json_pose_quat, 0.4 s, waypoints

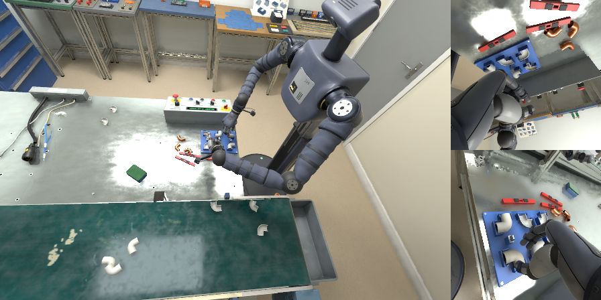R 348 -133 68, -8 -1 -100, 82 56 -7, 30, tips 15 24 124, 23 69 125, 7 69 125, -9 40 65, -21 39 58. L 520 -13 218, 3 -100 7, 20 7 98, 0, tips 15 -36 124, 16 -58 126, 6 -44 74, -10 -40 66, -22 -39 59. Base. Camera 694 583 1011, -24 -51 -83, -96 25 13
{"right": {"position": [0.348, -0.133, 0.068], "rotation": [0.031, -0.468, -0.883, 0.025], "gripper": 0.030, "thumb": [0.015, 0.024, 0.124], "index": [0.023, 0.069, 0.125], "middle": [0.007, 0.069, 0.125], "ring": [-0.009, 0.040, 0.065], "little": [-0.021, 0.039, 0.058]}, "left": {"position": [0.520, -0.013, 0.218], "rotation": [0.728, 0.678, 0.077, -0.064], "gripper": 0.000, "thumb": [0.015, -0.036, 0.124], "index": [0.016, -0.058, 0.126], "middle": [0.006, -0.044, 0.074], "ring": [-0.010, -0.040, 0.066], "little": [-0.022, -0.039, 0.059]}, "base": [0.000, 0.000, 0.000]}

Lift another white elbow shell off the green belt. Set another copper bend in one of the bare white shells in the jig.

{"right": {"position": [0.348, -0.133, 0.087], "rotation": [0.032, -0.468, -0.883, 0.025], "thumb": [0.015, 0.024, 0.125], "index": [0.023, 0.070, 0.125], "middle": [0.007, 0.070, 0.125], "ring": [-0.009, 0.040, 0.066]}, "left": {"index": [0.015, -0.058, 0.126]}}
